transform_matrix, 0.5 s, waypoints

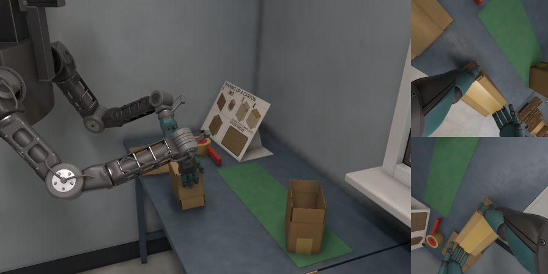R 576 -47 1015, -23 95 -19, 23 -14 -96, 30, tips 56 104 74, 27 144 96, 5 155 100, -17 144 98. L 549 39 1012, 28 -94 -17, -12 -21 97, 31, tips 55 -104 75, 26 -144 97, 4 -155 100, -18 -145 98. Base. Camera 652 -1289 1652, 0 91 -41, 100 1 1
right matrix: 0.944 0.234 -0.233 0.576 0.269 -0.139 0.953 -0.047 0.191 -0.962 -0.194 1.015; gripper: 0.030; thumb: 0.056 0.104 0.074; index: 0.027 0.144 0.096; middle: 0.005 0.155 0.100; ring: -0.017 0.144 0.098
left matrix: 0.953 -0.117 0.278 0.549 0.249 -0.214 -0.945 0.039 0.170 0.970 -0.174 1.012; gripper: 0.031; thumb: 0.055 -0.104 0.075; index: 0.026 -0.144 0.097; middle: 0.004 -0.155 0.100; ring: -0.018 -0.145 0.098
base: 0.000 0.000 0.000

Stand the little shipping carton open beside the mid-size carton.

right matrix: 0.844 0.526 -0.107 0.557 0.150 -0.040 0.988 -0.053 0.515 -0.850 -0.113 1.013; gripper: 0.026; index: 0.026 0.142 0.097; middle: 0.004 0.151 0.104
left matrix: 0.849 -0.484 0.213 0.540 0.137 -0.188 -0.973 0.033 0.511 0.855 -0.094 1.011; gripper: 0.028; index: 0.026 -0.143 0.097; middle: 0.006 -0.149 0.107; ring: -0.018 -0.146 0.094
